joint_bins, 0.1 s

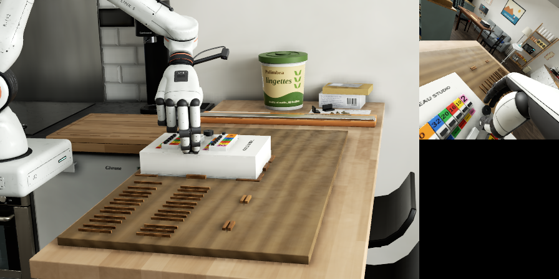R joints -19 16 110 -63 77 96, 575 36 102, 0 0 -100, 22 -98 0, 36, tips 21 38 177, 33 95 178, 9 95 178, -14 57 94, -30 56 84. Torso joints 582. Base. Camera 1034 -1577 544, -24 94 -25, 97 24 -4

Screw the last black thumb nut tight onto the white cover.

132 116 143 127 97 114 67 128 128 128 128 128 128 128 128 128 128 128 128 128 128 128 128 128 128 128
